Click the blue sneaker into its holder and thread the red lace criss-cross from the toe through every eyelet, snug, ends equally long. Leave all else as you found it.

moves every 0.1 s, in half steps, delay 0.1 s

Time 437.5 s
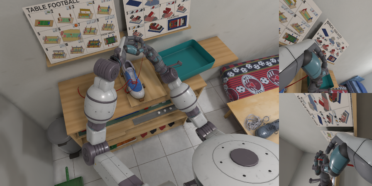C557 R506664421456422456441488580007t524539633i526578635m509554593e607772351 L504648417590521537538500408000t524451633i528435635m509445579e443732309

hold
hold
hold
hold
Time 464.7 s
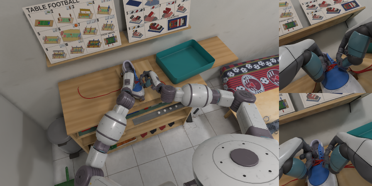C557 R499742433424559526516478596000t524549634i528564636m509556578e650726383 L485739434509576565513563424000t530445600i526440654m508445593e435749279

L503474492
L503472491
L505464487
L502456482
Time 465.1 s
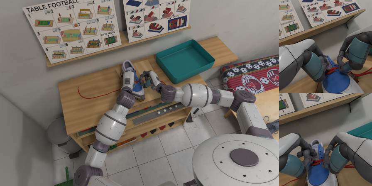C557 R499742433424559526516478596000t524549634i528564636m509556578e650726383 L485735432509576565513563424000t530445600i526440654m508445593e434748279

L482460472
L462472463e464474464
L450490456504496495500e469490444
L454502456510490491500e486516438
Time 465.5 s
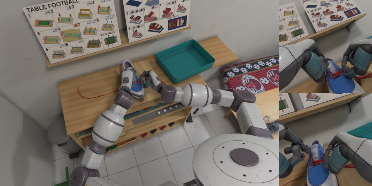C557 R499742433424559526516478596000t524549634i528564636m509556578e650726383 L482727427509576565513564424000t530445600i526440654m508445593e430744276

L474518461519480483500e515548441
L495528466525470477500e545578450
L511532470530466475500e590616458
L515534471533464474500e632640463
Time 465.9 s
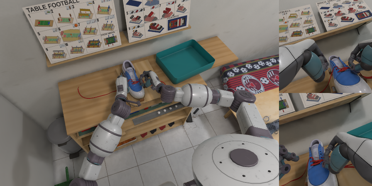C557 R499742433424559526516478596000t524549634i528564636m509556578e650726383 L476729418508567574530569435000t530445600i526440654m508445593e431752264

L516536472534462472500e665648466
L517536470534460472500e692640469
L513532475530466477500e673606475
L507518487e605554487
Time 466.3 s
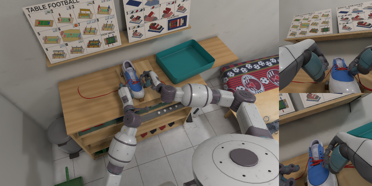C557 R499742433424559526516478596000t524549634i528564636m509556578e650726383 L478735413499547588558572462000t530445600i526440654m508445593e461780256

L501506498505492498500e541518498
hold
L502502501
hold
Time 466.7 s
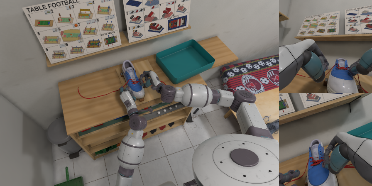C557 R499742433424559526516478596000t524549634i528564636m509556578e650726383 L478737411493541591565571472000t530445600i526440654m508445593e474786254

Rt501509495i502491495m500500501
Rt501503497i501498497m500499506
Rt500496499i499507499m500501509
Rt499493500i498510500m500499512
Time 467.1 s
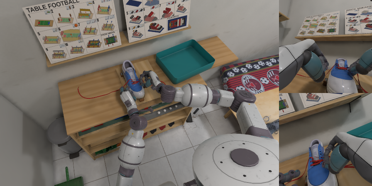C557 R499742433424559526516478596000t525549634i529565636m509555580e650726383 L478737411493541591565571473000t530445600i526440654m508445593e475787255

Rt500492501i498510501m500499509
Rt500495501
Rt500498500i500502500
hold
